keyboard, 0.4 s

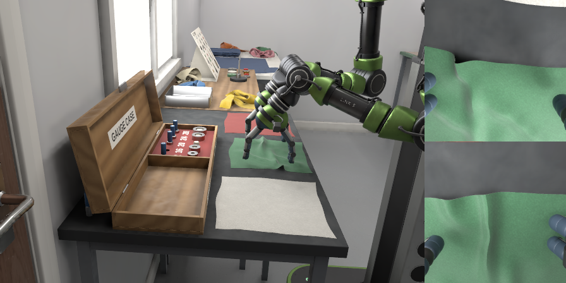R 191 433 1172, 0 100 -1, 100 0 -6, 101, tips 0 -60 146, 12 59 147, -12 59 147. L 177 433 1003, 0 100 0, -100 0 6, 114, tips 0 66 146, 12 -65 147, -12 -65 147. Base. Camera 464, 1 36 93, 100 -3 0

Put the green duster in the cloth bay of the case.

R> d5 s2 x37 thumb 0 13 0 index 0 -13 0 middle 0 -13 0 L> d4 w2 x35 thumb 0 -14 0 index 0 13 0 middle 0 13 0
